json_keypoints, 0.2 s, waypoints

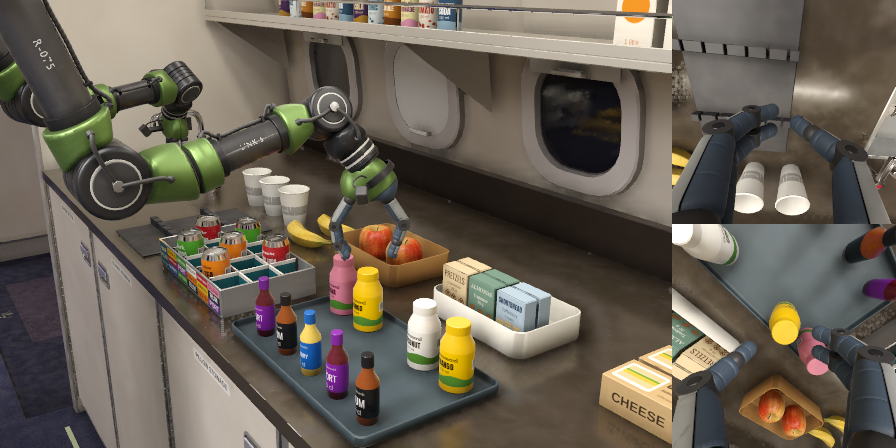R 585 -353 148, 0 0 -100, -69 72 0, 59, tips 0 -39 146, 12 37 147, -12 37 146. L 637 373 127, 0 0 -100, 16 99 0, 12, tips 0 15 145, 12 -14 147, -12 -14 146. Base. Camera -191 -1174 579, 62 72 -32, 76 -65 -1
{"right": {"points": [584.9, -352.6, 267.8, 612.4, -381.4, 147.8, 557.6, -324.1, 147.7], "thumb": [0.0, -39.0, 145.6], "index": [11.5, 37.4, 146.7], "middle": [-11.5, 37.4, 146.4]}, "left": {"points": [636.8, 373.0, 247.2, 639.1, 388.8, 127.2, 634.0, 357.4, 127.2], "thumb": [0.0, 15.2, 145.1], "index": [11.5, -13.9, 146.5], "middle": [-11.5, -13.7, 146.1]}, "base": [0.0, 0.0, 0.000]}

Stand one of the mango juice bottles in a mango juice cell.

{"right": {"points": [584.7, -352.9, 259.0, 609.1, -378.4, 139.1, 560.5, -327.7, 139.0], "thumb": [0.0, -34.0, 145.6], "index": [11.5, 32.4, 146.7], "middle": [-11.5, 32.4, 146.4]}, "left": {"points": [636.7, 372.8, 247.2, 639.1, 388.9, 127.2, 633.9, 357.2, 127.2], "thumb": [0.0, 14.8, 145.1], "index": [11.5, -14.0, 146.5], "middle": [-11.5, -13.8, 146.1]}, "base": [0.0, -0.1, 0.000]}
